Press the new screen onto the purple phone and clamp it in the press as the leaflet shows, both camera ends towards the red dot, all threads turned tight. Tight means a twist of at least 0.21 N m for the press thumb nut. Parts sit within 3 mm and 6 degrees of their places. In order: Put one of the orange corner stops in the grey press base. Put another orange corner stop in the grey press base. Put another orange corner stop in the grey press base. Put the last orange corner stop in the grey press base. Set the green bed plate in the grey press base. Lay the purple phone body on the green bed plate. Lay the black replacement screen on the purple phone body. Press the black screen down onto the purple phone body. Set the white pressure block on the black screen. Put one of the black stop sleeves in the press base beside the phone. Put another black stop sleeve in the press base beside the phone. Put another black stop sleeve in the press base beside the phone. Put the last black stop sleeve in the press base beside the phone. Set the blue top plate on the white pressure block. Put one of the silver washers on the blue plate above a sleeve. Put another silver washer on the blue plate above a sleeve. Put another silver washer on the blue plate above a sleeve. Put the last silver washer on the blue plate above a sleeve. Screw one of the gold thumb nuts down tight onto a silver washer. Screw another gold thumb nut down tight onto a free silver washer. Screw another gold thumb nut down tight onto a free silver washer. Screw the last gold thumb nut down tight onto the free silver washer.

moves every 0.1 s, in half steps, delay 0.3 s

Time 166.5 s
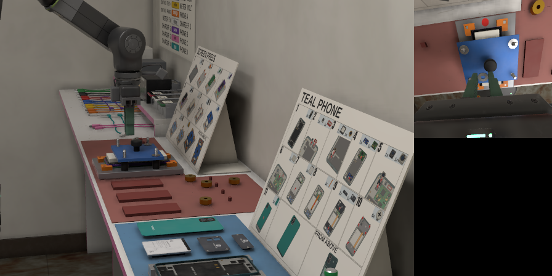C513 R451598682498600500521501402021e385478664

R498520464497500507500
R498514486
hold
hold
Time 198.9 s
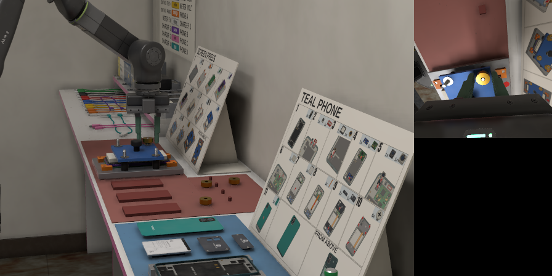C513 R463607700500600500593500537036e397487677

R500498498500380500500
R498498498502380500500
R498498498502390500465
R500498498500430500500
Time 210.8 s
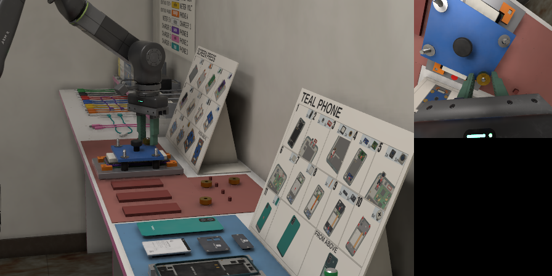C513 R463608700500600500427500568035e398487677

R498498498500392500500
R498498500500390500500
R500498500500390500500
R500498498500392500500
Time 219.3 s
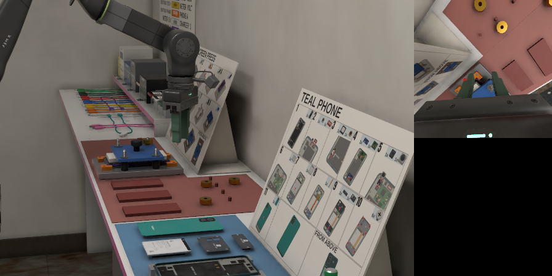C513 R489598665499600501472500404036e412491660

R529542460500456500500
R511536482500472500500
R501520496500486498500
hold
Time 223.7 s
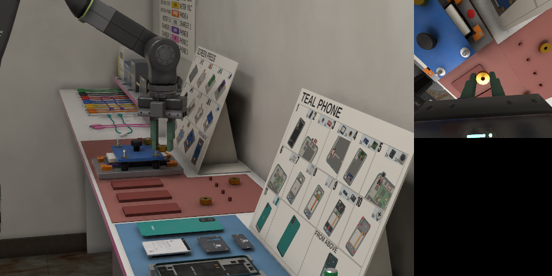C513 R470601660500600500599500485027e397482658

R439498521500448500500
R458500514500464500500
R479500508500480502500
R492498501
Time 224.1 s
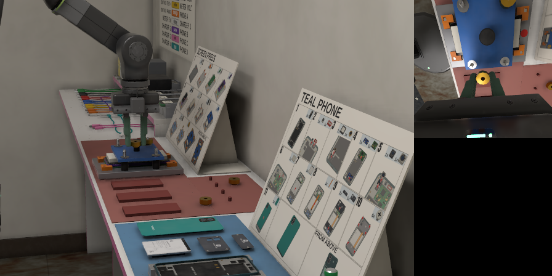C513 R454600666500600500594500535027e386478659

hold
hold
hold
hold
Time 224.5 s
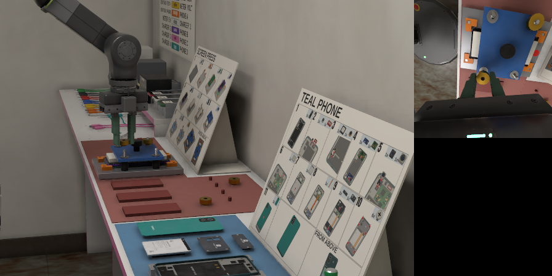C513 R450600667500600500589501546027e384477659

R500500500
hold
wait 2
R500506498
R500512498
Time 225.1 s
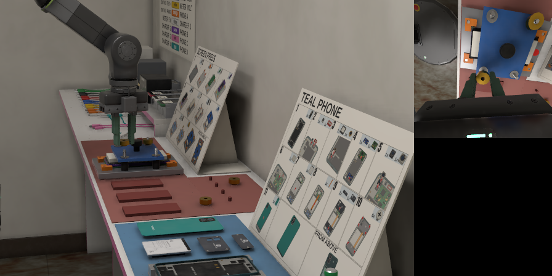C513 R450600667500600500589501546027e385477659

R500514498
R498512498
R498512500
R498514500
R498514500
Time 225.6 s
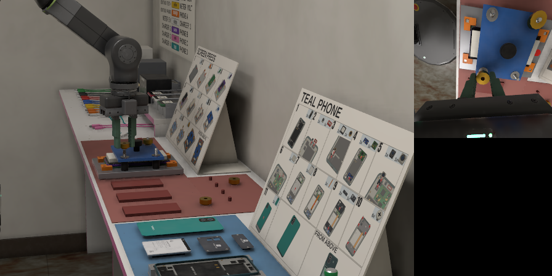C513 R450603667500600500589501546027e387478660

R498512498
hold
hold
R498502500500546498500
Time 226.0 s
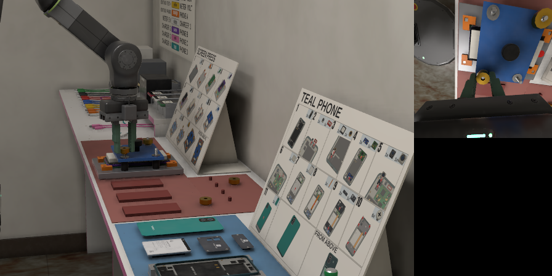C513 R450606667500600500589501546027e389479661

R498502500500592498500
R498502500502610500500
R498502500502612500500
R498502500500612500500
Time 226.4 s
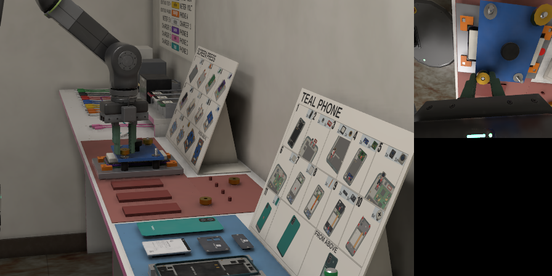C513 R450606667500600499597500525027e389479661

R498502500500612500500
R498502500500614500500
R498502500500614500500
R498502500500612500500
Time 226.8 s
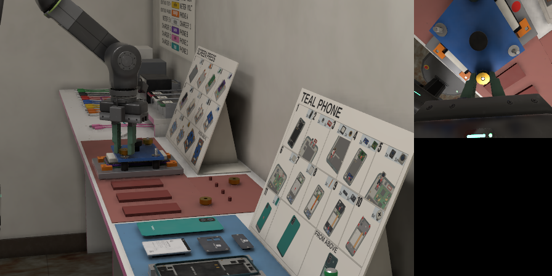C513 R450606667500600500584500446027e389479661

R500502498500612500500
R500502498500612500500
R500502498500612500500
R498502500500612500500
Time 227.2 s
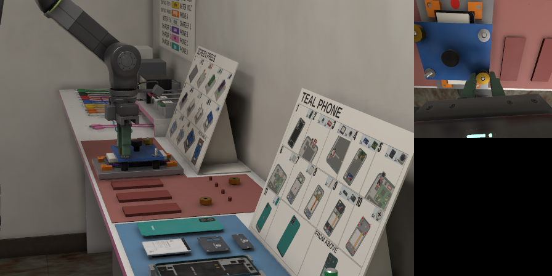C513 R450606667500600500516500401027e389479661

R498502498500614500500
R498502498500614500500
R498502498500612500500
R498502498500612500500
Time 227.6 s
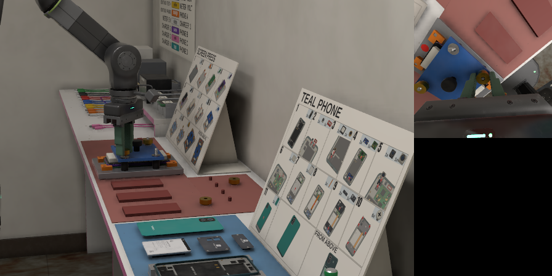C513 R450606667500600500438500422027e389479661

R498502498500612500500
R498502498500612500500
R498502498500614500500
R498502498500614500500
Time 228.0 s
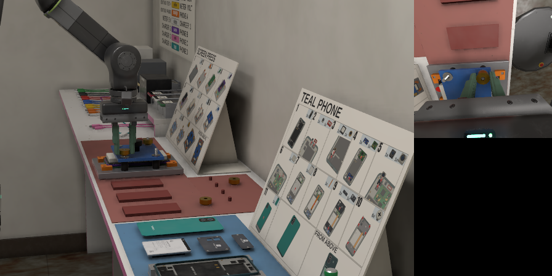C513 R450606667500600500400500493027e389479661

R498502498500604500510
R498502498500566500508
hold
hold
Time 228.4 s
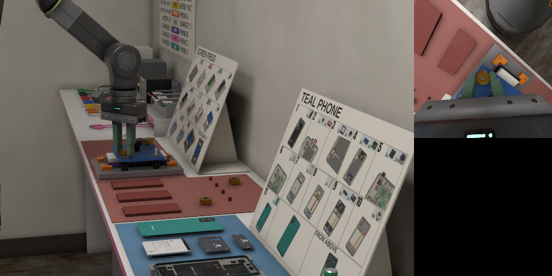C513 R450606667500600500428500569027e389479661

hold
hold
hold
hold
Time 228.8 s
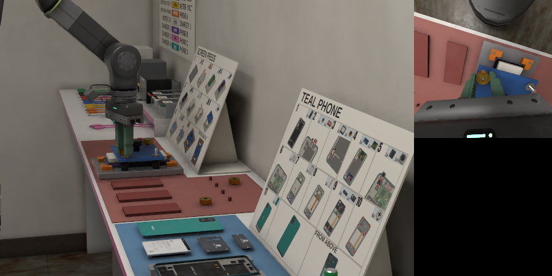C513 R450606667500600500442500582027e389479661

hold
hold
R500500500500452500500
R500500500500402500500
R498498500500382500500
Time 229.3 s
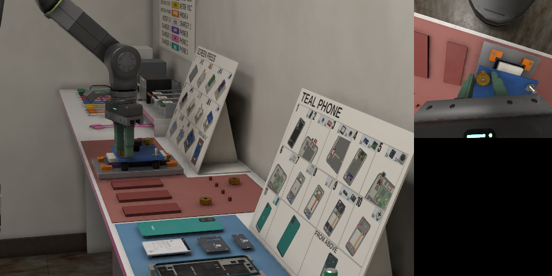C513 R450607667500600500442500582035e389479661

R498498498500382500500
R498498498500382500500
R498500500500380500500
R498500500500380500500
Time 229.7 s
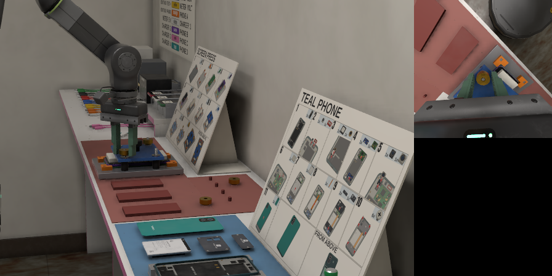C513 R450607667500600500404500526035e389479661

R500500500500380500500
R500498498500380500500
R498498498500382500500
R498498500500382500500
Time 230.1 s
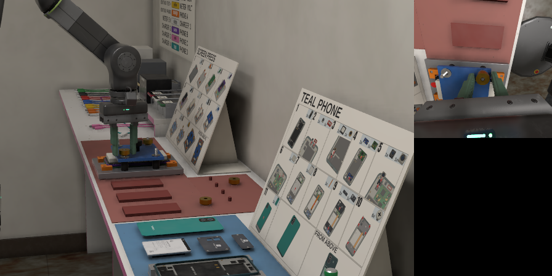C513 R450607667500600500419500441035e389479661

R500500500500380500500
R500500500500380500500
R498500500500382500500
R498498500500382500500
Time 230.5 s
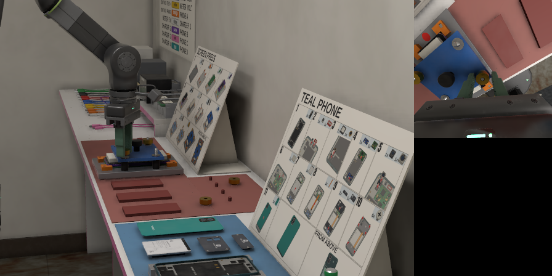C513 R450607667500600500495500400035e389479661

R498498498500380500500
R498498498500380500500
R498500498500380498500
R500500500500380498500
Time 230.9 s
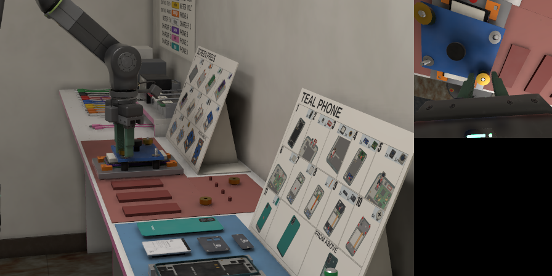C513 R450607667500600500574500433035e389479661

R500498500500382500500
R500498500500382500500
R498500498500380500500
R498500498500380500500
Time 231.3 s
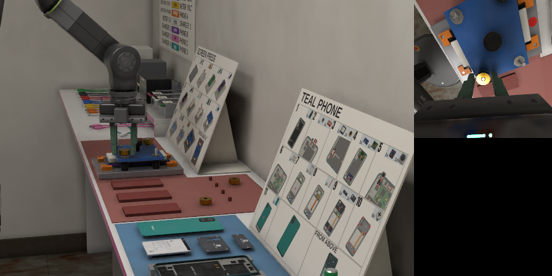C513 R450607667500600500599500517035e389479661

R498500500500382500500
R498498500500382500500
R498498500500388500465
R500498500500430498500
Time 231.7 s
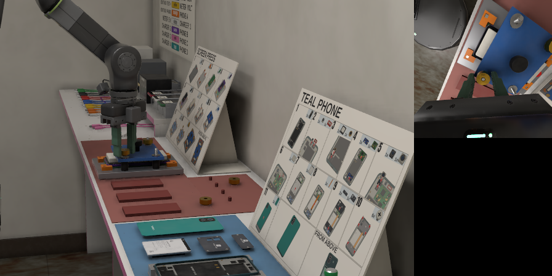C513 R450607667500600500549500587035e389479661

R500500500500474498500
R498500498500496500500
hold
hold
